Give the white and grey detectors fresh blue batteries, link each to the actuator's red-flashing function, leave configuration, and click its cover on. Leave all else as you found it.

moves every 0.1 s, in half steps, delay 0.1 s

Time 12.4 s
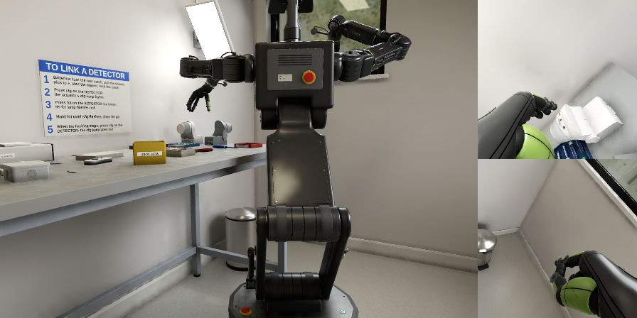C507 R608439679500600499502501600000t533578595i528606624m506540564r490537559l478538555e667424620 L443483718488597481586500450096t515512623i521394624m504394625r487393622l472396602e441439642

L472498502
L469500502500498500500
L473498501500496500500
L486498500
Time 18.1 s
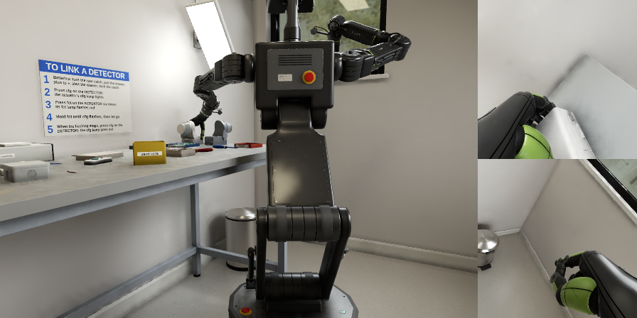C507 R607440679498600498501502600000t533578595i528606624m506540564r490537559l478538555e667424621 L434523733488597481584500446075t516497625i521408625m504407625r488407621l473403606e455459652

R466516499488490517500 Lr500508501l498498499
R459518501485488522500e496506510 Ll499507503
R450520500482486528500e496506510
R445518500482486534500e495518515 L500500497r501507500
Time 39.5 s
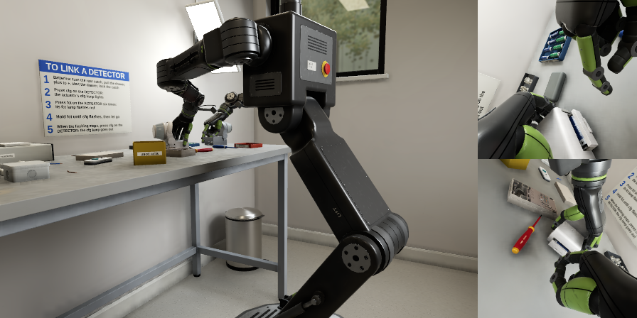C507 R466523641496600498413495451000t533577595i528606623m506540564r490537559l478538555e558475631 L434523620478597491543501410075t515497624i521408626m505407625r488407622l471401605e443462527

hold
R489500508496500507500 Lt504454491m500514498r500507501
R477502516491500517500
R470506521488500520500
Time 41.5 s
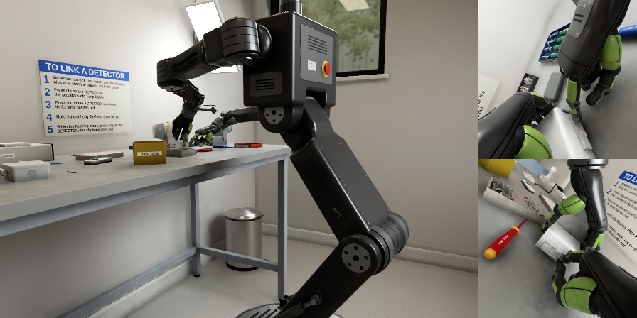C507 R450534637473595485417469454000t533577595i527612621m506540564r490537559l478538555e546486623 L434523620478597491543501410075t515497624i521408626m504407625r488407622l471402606e443462527

R481514483i502498501
R485516484
hold
Ri501503499
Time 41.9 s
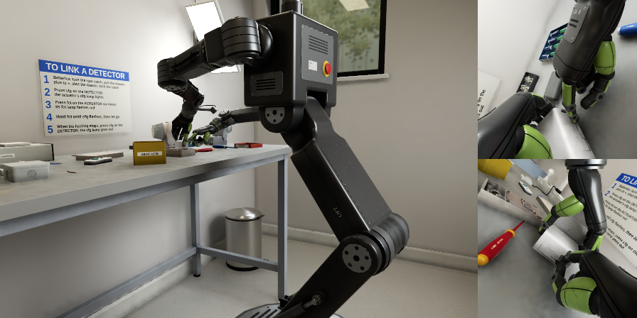C507 R448533636471594484417467455000t533577595i529607622m506540564r490537559l478538555e544486622 L433523620478597490543501410075t515497624i520408625m503408625r487407622l471401605e443462527

Ri501504498
R493518487i501505498
R495510489
R495500489i501506498 Lt503454492m501513499l501500500
R496492490
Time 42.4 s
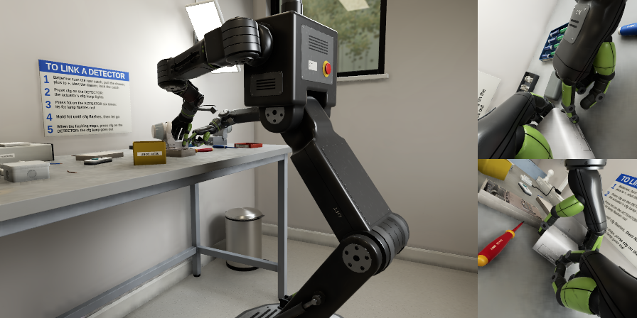C507 R448533636472594484417467455000t533577595i528607622m506540564r490537559l478538555e544486622 L433523620478597490543501410075t515498624i520408625m503408625r487408622l471401605e443462527

R497486491i503508497
R497478494i503509497
R496474498i503510497 Lt502454492l500501501
R493474504i502512496
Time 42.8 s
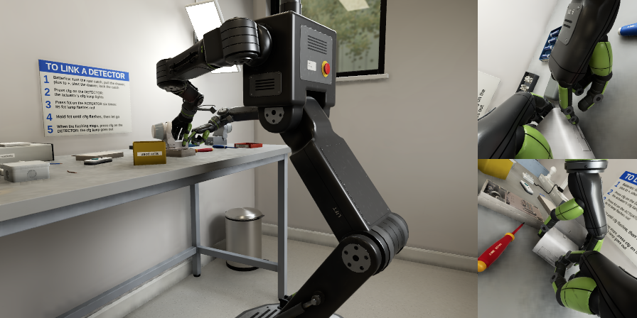C507 R448531635475596486416471454000t533577595i529605623m506540564r490537559l478538555e545484624 L433523620479597490543501410075t515498624i520408625m503408625r487408622l472401605e443462527

R490478507 Ll500502501
R487484510i500511496 Ll500503501
R486488511
R489492505 Lm502513499l498498499
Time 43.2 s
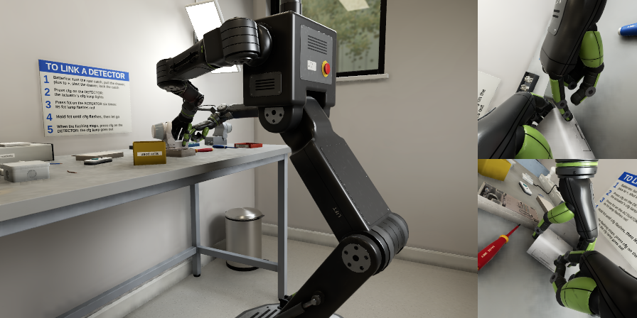C507 R447528637475596486416471453000t533577595i531606623m506540564r490537559l478538555e543483624 L433523620479597490544501410075t515498624i520408625m503408625r487408622l472404606e443462527

R496494501 Ll498505502
R511494497i498511495
R526494495503502497500i498512495
R529492486509500486500i498512494e531486518
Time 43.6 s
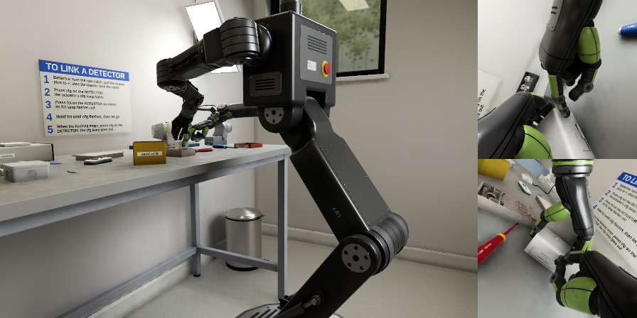C507 R447528638475596486417471453000t533577595i530609622m506540564r490537559l478538555e543482624 L433523620479597490544501410075t515498624i520408625m504408625r487408622l472407608e443462527

R522488479513500476500e515470519
R513486476515502475500i500499500
R505488473513500476500i501497502
R492494477509500486500i501491504 Li501527499m501514499r501507500l498500500
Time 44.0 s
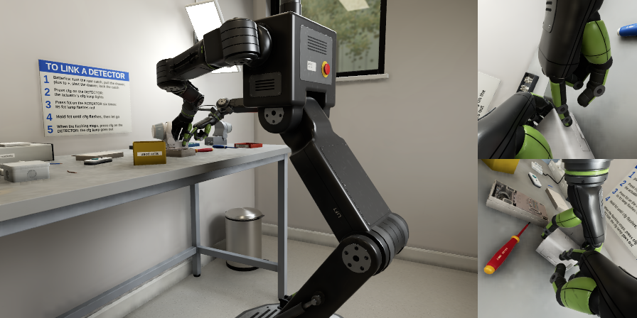C507 R453526634491599495413490452000t533577595i528619617m506540564r490537559l478538555e547477628 L434523620478597490543501410075t514498624i520408625m504408625r487407622l473409608e443462527

R483500483503500494500i501496502
R487510490i500495502
R496516496
R501522499
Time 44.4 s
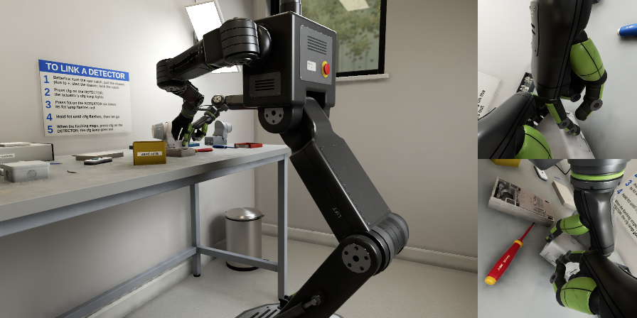C507 R451527632496600498413495451000t533577595i529609622m506540564r490537559l478538555e544476627 L434523620478597490543501410075t514498624i520408626m503408625r487408622l473408608e443462527

R506526503
R508530503i500501499
R511538503 Lt504453492l497500500
R511546503i498498501
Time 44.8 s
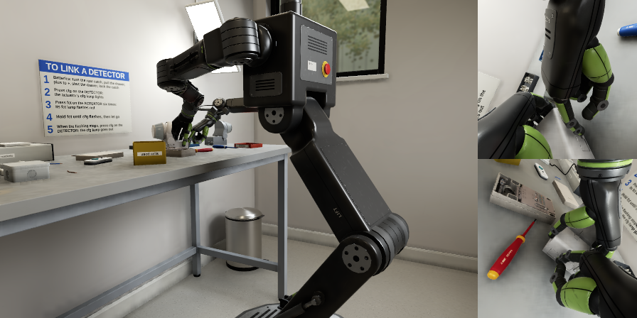C507 R452530633493600496413492451000t533577595i530613620m506540564r490537559l478538555e545479626 L434523620478597490543501410075t514497624i520408626m503407625r487407622l472408608e443462527

R511550500i498497501
R513548502
R514544500i496491504 Ll497499500
R514538500i496487507
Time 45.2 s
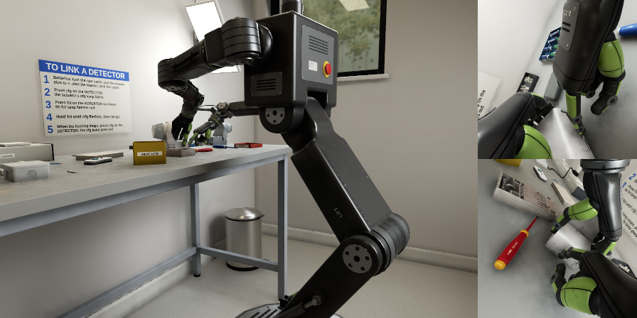C507 R454533634489599494413488452000t533577595i531622615m506540564r490537559l478538555e547481626 L434523620478597490543501410075t514497624i520408626m503407625r487407622l472408608e443462527

R517534503i496483509
R523530506i496480510
R528526512i496476512
R535522516i497473513
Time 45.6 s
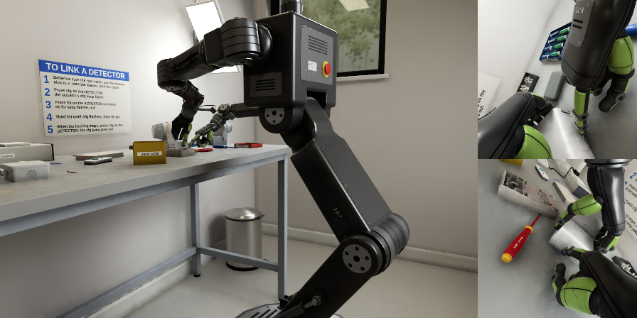C507 R456535635491599494413489451000t533577595i529624614m506540564r490537559l478538555e550482627 L434523620478597491543501410075t514497624i520408626m503407625r487407622l473408608e443462527

R536516518i498479509
R538516519i499478510
R534512518i499476510
R522502512i499474510e507486507
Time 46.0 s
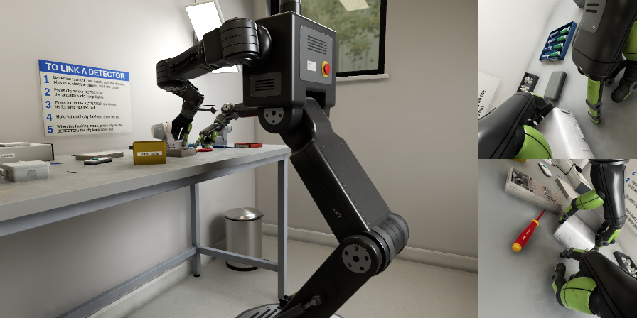C507 R461535637492600495413491452000t533578595i528623615m506540564r490537559l478538555e553481628 L434523620478597491543501410075t514497624i520408626m503407625r487407622l473408608e443462527

R511492503i499475509 Lt505453491l496499500
R501482499i498475508
R500476497i498477505
R503468500i498483503 Ll496497499
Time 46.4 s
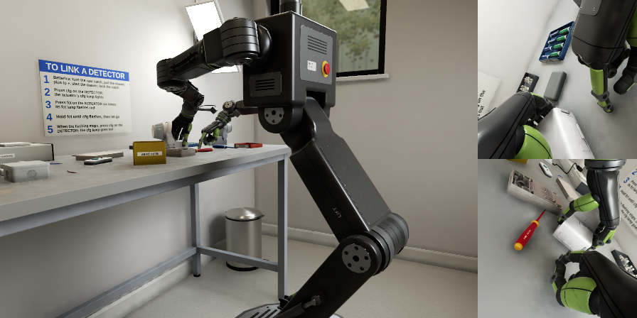C507 R463532638494600496413493451000t533578595i528604623m506540564r490537559l478538555e555479629 L434523620478597491543501410075t514497624i520408626m503407625r487407622l472408608e443462527

R504460502i500498500
R508458503i501514497
R511460506i502520496
R508476503i501514497
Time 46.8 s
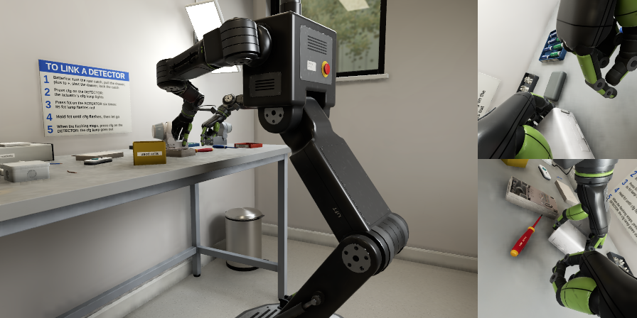C507 R464523639496600498413495451000t533578595i528598624m506540564r490537559l478538555e557475631 L434523620478597491543501410075t514497624i520408626m503407625r487407622l472408608e443462527

Ri501507498
R500498497
hold
R497498500500500503500 Lt506453491r500507501l495496499
R489500508497500508500
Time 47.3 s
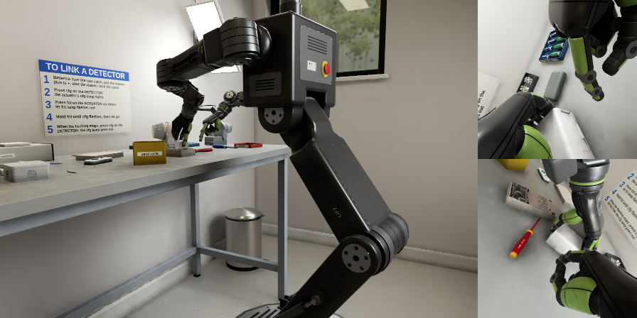C507 R465521640496600498413495451000t533578595i529609622m506540564r490537559l478538555e557474631 L434523620478597491543501410075t514497624i520408626m503407625r487407622l472408608e443462527

R478504515491500514500 Ll495495498
R471506519488500520500
R468504522487500521500
R473504521490500518500 Lr500506500l496495498
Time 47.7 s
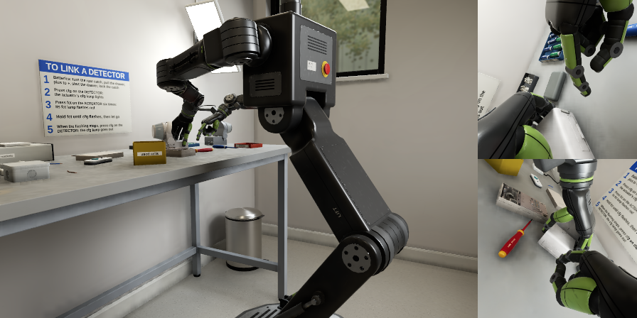C507 R459522644483598491414481452000t533578595i529609621m506540564r490537559l478538555e552478629 L434523620478597491543501410075t515497624i520408626m503407625r487407622l471404607e443462527

R477504514493500515500
R487502507496500510500 Lm502513499l498496498
hold
Lt504454492i501526499m501513499l504503501
